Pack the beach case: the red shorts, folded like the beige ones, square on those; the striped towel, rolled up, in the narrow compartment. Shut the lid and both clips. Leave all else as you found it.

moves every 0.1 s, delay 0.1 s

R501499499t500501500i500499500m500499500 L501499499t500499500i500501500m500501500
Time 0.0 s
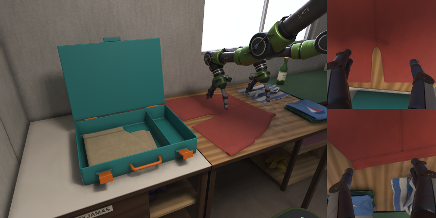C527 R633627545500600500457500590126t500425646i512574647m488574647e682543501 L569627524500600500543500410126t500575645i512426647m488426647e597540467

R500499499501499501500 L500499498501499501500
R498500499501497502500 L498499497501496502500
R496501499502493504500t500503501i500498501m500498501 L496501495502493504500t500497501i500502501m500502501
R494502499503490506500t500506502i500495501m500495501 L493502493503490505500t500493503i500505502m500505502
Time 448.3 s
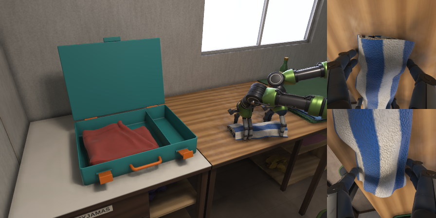C527 R635647488500600500485500599105t500439647i512561648m488562648e707552481 L591646481500600500485500599109t500563646i512437647m488438647e661576410

Ri500499500 Lt500497500i500502500m500503500
Rt500501500i500498500m500498500 Lt500500499i500500499m500500499
Lt500497500i500503500m500503500
Rt500501500 Lt500496500i500504500m500503500
Rt500501500i500499500m500499500 Lt500495501i500504501m500504501
Rt500501500m500499500 Li500504500m500504500
Rt500501500i500499500 Lt500497500i500503500
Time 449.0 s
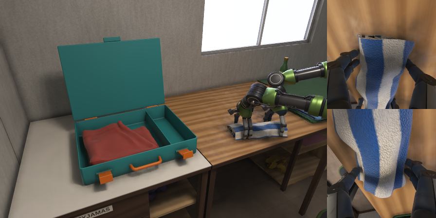C527 R635647488500600500485500599101t500441647i512559648m488560648e707552481 L591646481500600500485500599099t500559646i512442647m488442647e661576410

R502499499t500501500i500498500m500499500 L502499499m500503500
Rt500501500 Lt500497500i500502500m500502500
Rt500501500m500499500 Lt500497500i500503500m500503500
R503498499t500502500i500499500m500498500 Lt500497500i500503500m500503500
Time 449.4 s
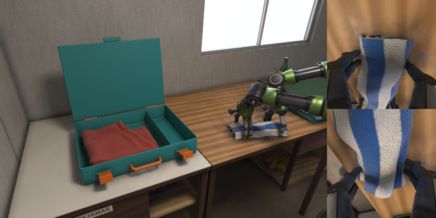C527 R635647488500600500485500599099t500442647i512557647m488559648e707552481 L592646481500600500485500599091t500554646i512446647m488447647e661576410

Lt500497500i500503500m500503500
Ri500499500 L501498499t500497500i500503500m500503500
R502498499t500501500i500498500m500498500
Rt500501500
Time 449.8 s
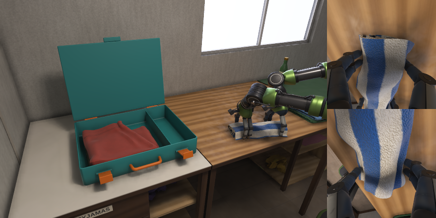C527 R636647487500600500485500599096t500443647i512556647m488557647e707553480 L591646481500600500485500599085t500552646i512449647m488450647e661576410

Rt500502500 L501499500i500501500
Ri500498500m500498500
hold
Rt500502500i500498500m500498500 Lt500501500m500499500
Ri500498500 Lt500500499i500501500m500501500
R502498499m500498500 L501498499t500497500i500503500m500503500
Rt500502500i500498500 Lt500496500
R502498499m500498500 Lt500496500i500503500m500504500
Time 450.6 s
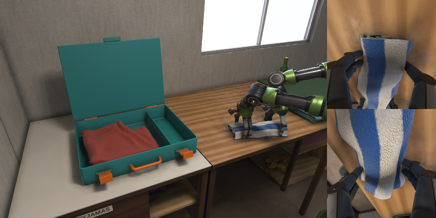C527 R636646487500600500485500599090t500446647i512553647m488554647e707553480 L591646480500600500485500599081t500550646i512451647m488452647e661576410

R502498499i500498500m500498500 Lt500496500i500503500m500504500
Rt500502500i500498500m500498500 Lt500496500i500504500m500504500
R502498499i500498500m500498500 L502498499t500496500i500504500m500504500
Ri500498500m500498500 Li500504500m500504500
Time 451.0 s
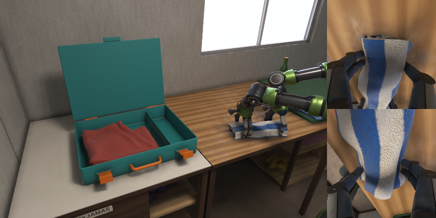C527 R636646487500600500485500599086t500448646i512551647m488552647e708553480 L591646480500600500485500599073t500545646i512455647m488456647e661576410

Rt500502500i500498500m500498500 Lt500496500i500504500m500504500
R502497499i500498500m500498500
Ri500498500m500498500 L501498500t500496500i500504500m500504500
Rt500502500i500497500m500497500 L501497500
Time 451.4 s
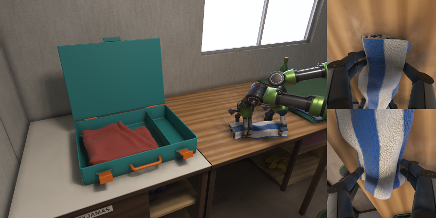C527 R635646487500600500485500599083t500450646i512549647m488550647e708553480 L591646480500600500485500599065t500542646i512459647m488459647e661576409

R503498500 Lt500496499i500504499m500504499
R502497500t500503500i500497500m500498500 L501497500
R502497500t500503499m500498499 L502497499t500496500i500504500m500504500
R502496499i500497499m500497499 Lt500498500
